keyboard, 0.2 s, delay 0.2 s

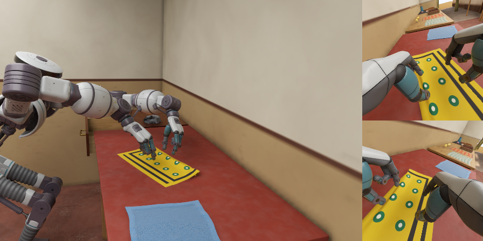R -137 515 1277, 24 95 20, 62 0 -79, 36, tips 21 19 153, 21 97 155, 9 54 93. L -41 516 1354, -25 95 -20, -61 0 79, 36, tips 21 -19 153, 21 -97 155, 9 -54 93. Base. Camera 1379, 1 26 97, 100 -4 0

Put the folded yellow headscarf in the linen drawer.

R> a1 f11 L> f12 x1
